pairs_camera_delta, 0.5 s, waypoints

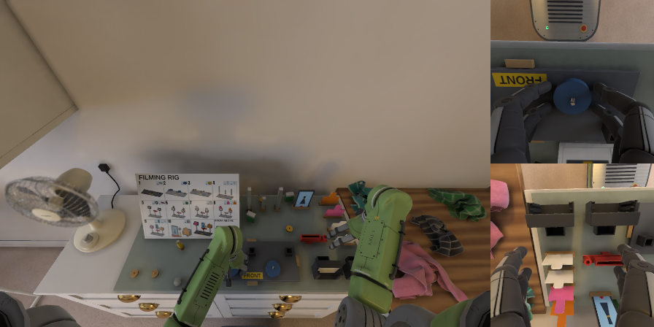R 383 282 675, 0 71 70, -100 0 0, 126, tips 18 -74 147, 18 74 147, -18 74 147, -18 -74 147. L -52 403 724, 0 71 70, -100 -1 1, 60, tips 18 38 146, 18 -38 146, -18 -40 147, -18 38 147. Base. Camera 830, 0 -72 -70

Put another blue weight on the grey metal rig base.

R: position x=-27 y=-24 z=+13 rotation rx=-0.6 ry=-8.7 rz=-8.7 grip=-20 thumb thumb_x=+0 thumb_y=+13 thumb_z=+0 index index_x=+0 index_y=-14 index_z=+0 middle middle_x=+0 middle_y=-14 middle_z=+0 ring ring_x=+0 ring_y=+14 ring_z=+0 | L: position x=-3 y=-18 z=-18 rotation rx=-0.3 ry=-0.5 rz=-0.3 grip=+3 thumb thumb_x=+0 thumb_y=+0 thumb_z=+0 index index_x=+0 index_y=-2 index_z=+1 middle middle_x=+0 middle_y=+3 middle_z=+0 ring ring_x=+0 ring_y=+1 ring_z=+1 | base forward=+0 left=+0 turn_left=+0.0
